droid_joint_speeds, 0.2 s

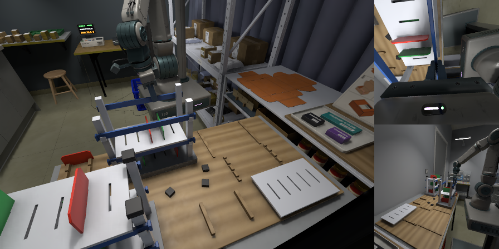R joints 1 -7 -32 133 5 58 60, 305 -139 1087, 1 17 -99, -99 11 1, 5. Torso joints 556. Base. Camera 881 -272 1420, -70 33 -63, 44 90 -1

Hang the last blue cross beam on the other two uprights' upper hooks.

[0.00, 0.04, -0.01, 0.04, 0.03, -0.07, -0.04, 1.00, 0.000, 0.000, 0.000, 0.00]
